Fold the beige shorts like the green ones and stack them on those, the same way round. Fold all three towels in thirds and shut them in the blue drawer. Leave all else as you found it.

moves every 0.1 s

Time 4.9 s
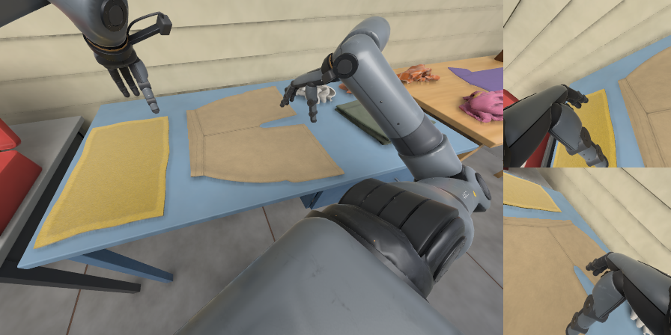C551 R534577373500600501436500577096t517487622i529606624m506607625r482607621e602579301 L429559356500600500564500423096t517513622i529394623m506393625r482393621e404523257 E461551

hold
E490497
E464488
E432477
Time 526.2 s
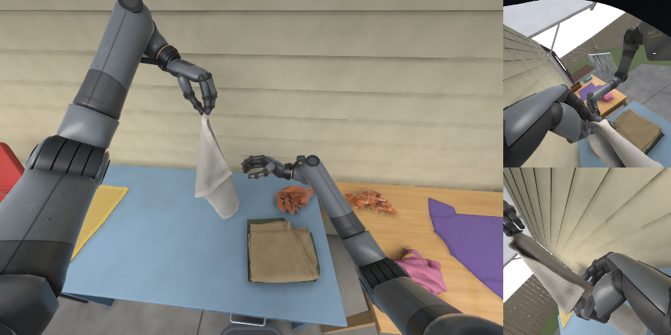C543 R494611367410509458458500591044t517517623i526577624m506577624r485577621e574615279 L463555371521596483404524516000t519463624i524445626m506449626r487453621e416554309 E500543

hold
hold
hold
hold
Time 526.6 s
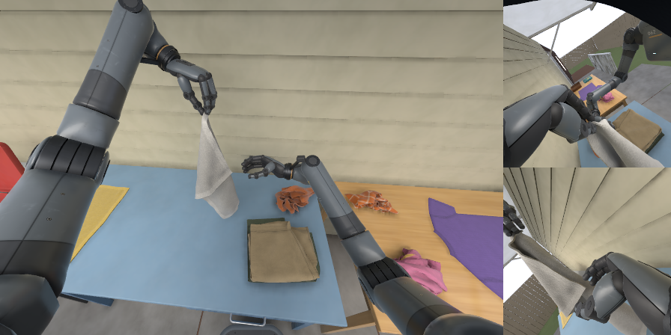C543 R494611367410509458458500591044t517517623i526577624m506577624r485577621e574615279 L463555371521596483404524516000t519463624i524445626m506449626r487453621e416554309 E500543

hold
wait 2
R499500503500498500500
R496500506500496500500
R493500509500494500500
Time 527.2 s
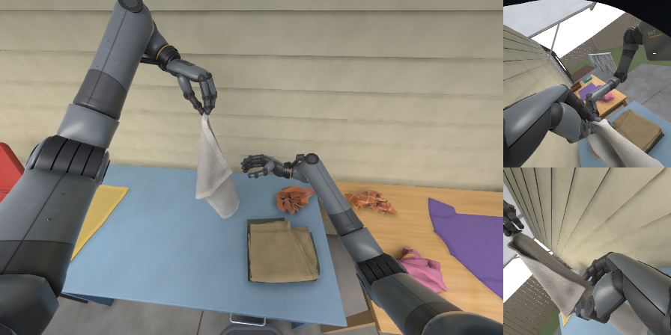C543 R494611368411509455455500589044t517517623i526577624m506577624r485577621e572614282 L463555371521596483404524516000t519463624i524445626m506449626r487453621e416554310 E500543

R491501512499492501500
R489501512499490501500
R486501509500490501500
R485501504500492500500
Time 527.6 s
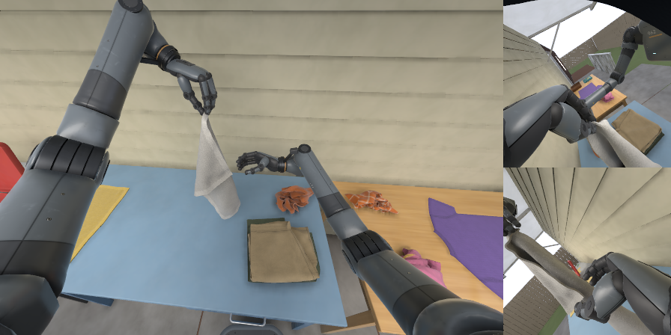C543 R489612372418507443443500582044t517517623i526577624m506577624r485577621e565607293 L463556371521596483404524516000t519463624i524445626m506449626r487453621e416554309 E500543

R486501499500495500500
R487501496
R487501493
R489501490
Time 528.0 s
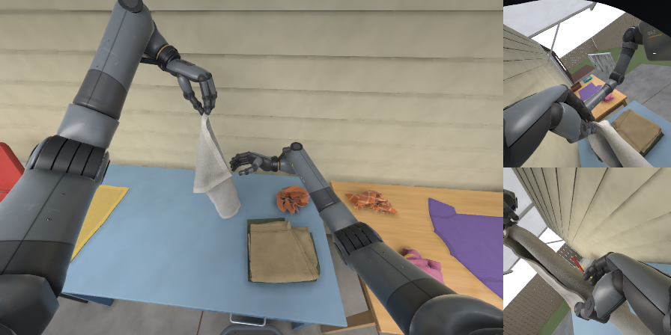C543 R483612371421507439439500579044t517517623i526577624m506577624r485577621e561605295 L463555371521596483404524516000t519463624i524445626m506449626r487453621e416554309 E500543

R491501489
R492500488
R493500487
R494499486
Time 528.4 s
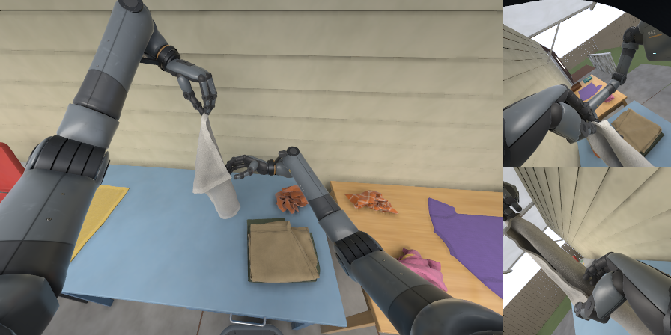C543 R479613366421507440440500580044t517517623i526577624m506577624r485577621e562609290 L463555371521596482404524516000t519463624i524445626m506449626r487453621e416554309 E500543

R495500486
R496500489
R498500492
R499500496
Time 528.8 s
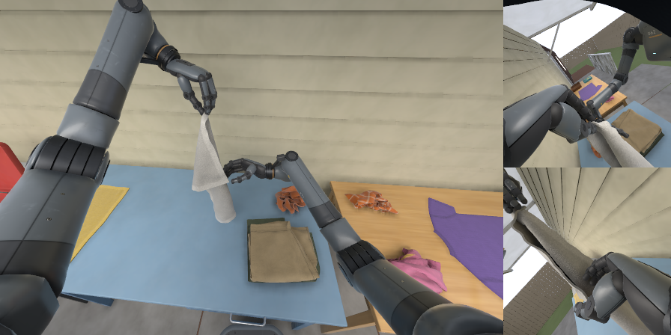C543 R478613361420507440440500580044t517517623i526577624m506577624r485577621e563612287 L463555371521596483404524516000t519463624i524445626m506449626r487453621e416554310 E500543

hold
hold
hold
hold
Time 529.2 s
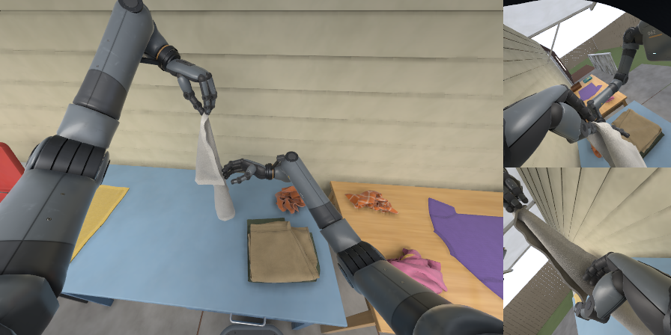C543 R478613361421507440440500580044t517517623i526577624m506577624r485577621e563612286 L463555371521596483404524516000t519463624i524445626m506449626r487453621e416554309 E500543

hold
hold
hold
hold
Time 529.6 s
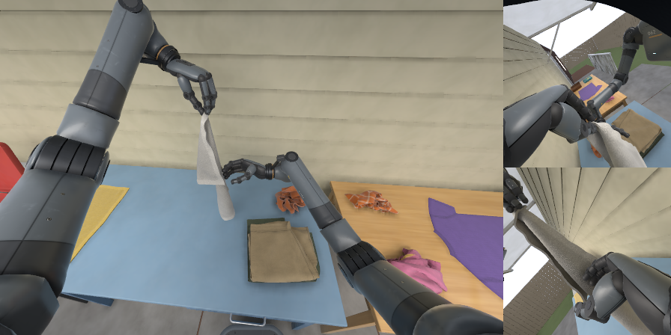C543 R478613361421507440440500580044t517517623i526577624m506577624r485577621e563612286 L463555371521596483404524516000t519463624i524445626m506449626r487453621e416554309 E500543

hold
hold
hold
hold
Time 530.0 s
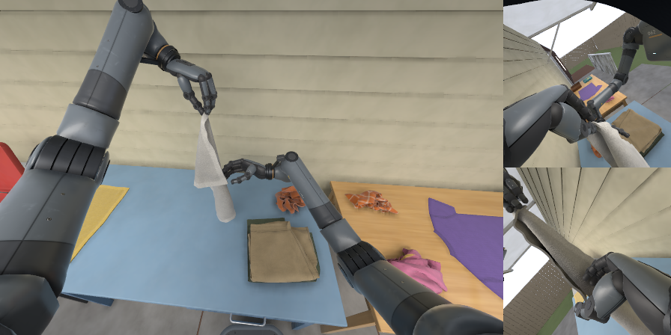C543 R478613361421507440440500580044t517517623i526577624m506577624r485577621e563612286 L463555371521596483404524516000t519463624i524445626m506449626r487453621e416554309 E500543

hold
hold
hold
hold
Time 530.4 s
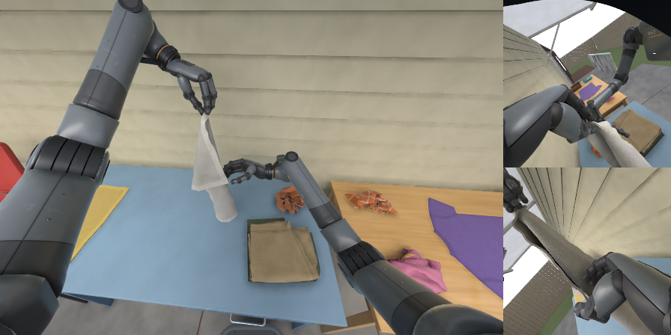C543 R478613361421507440440500580044t517517623i526577624m506577624r485577621e563612286 L463555371521596483404524516000t519463624i524445626m506449626r487453621e416554309 E500543

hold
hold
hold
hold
